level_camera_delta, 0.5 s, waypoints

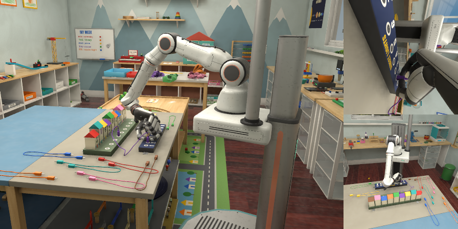R -115 540 1372, -8 58 -81, 98 -11 -18, 0, tips 21 54 152, 26 81 156, 9 64 89, -15 61 79, -31 59 72. Base. Camera 1338, 0 28 96, 100 -2 0

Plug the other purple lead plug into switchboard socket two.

R500500500499500500501t508526486i506473482m500500500r500501500l501500500 B500500500
